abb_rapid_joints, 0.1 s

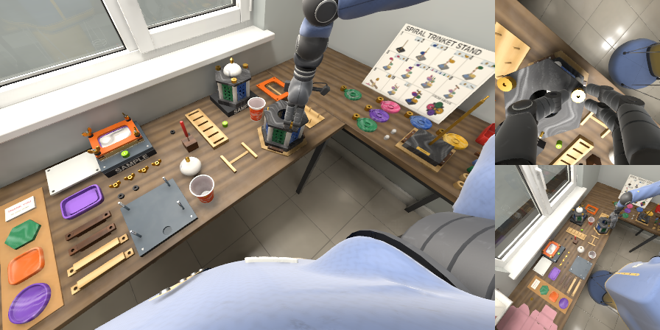R joints 123 49 -125 127 -71 13 11, 607 -280 159, -2 0 -100, -89 46 2, 27, tips 0 -26 177, 15 24 178, -15 24 178. Torso joints 606. Base. Camera 125 -20 649, 55 -10 -83, -19 -98 0
MoveAbsJ [123.2,48.7,-124.6,126.8,-70.8,12.6,11.1], vmax, fine, tool0;
g_MoveTo 27.3;
Set_thumb [0.0,-25.9,176.5];
Set_index [15.2,23.8,178.2];
Set_middle [-15.2,23.9,178.0];
Set_torso [605.8];
Set_base [0.0,0.0,0.0];

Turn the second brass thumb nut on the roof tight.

MoveAbsJ [123.1,48.6,-124.5,126.9,-70.8,12.4,-12.2], vmax, fine, tool0;
g_MoveTo 27.5;
Set_thumb [0.0,-26.2,176.4];
Set_index [15.2,23.4,178.2];
Set_middle [-15.2,24.6,178.0];
